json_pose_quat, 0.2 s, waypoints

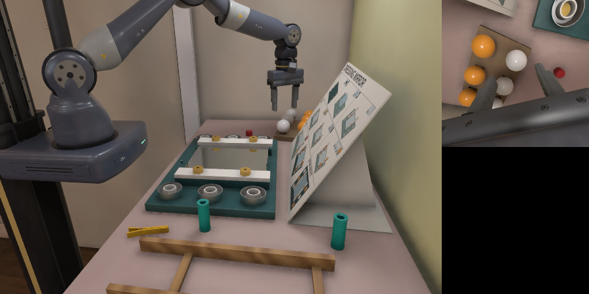R 577 352 115, 0 0 -100, -87 -49 0, 64. Base. Camera 558 -658 375, -19 91 -37, 98 18 -5
{"arm": {"position": [0.577, 0.352, 0.115], "rotation": [0.000, 0.863, -0.505, -0.001], "gripper": 0.064}, "base": [0.000, 0.000, 0.000]}

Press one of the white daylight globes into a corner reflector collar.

{"arm": {"position": [0.577, 0.351, 0.115]}}
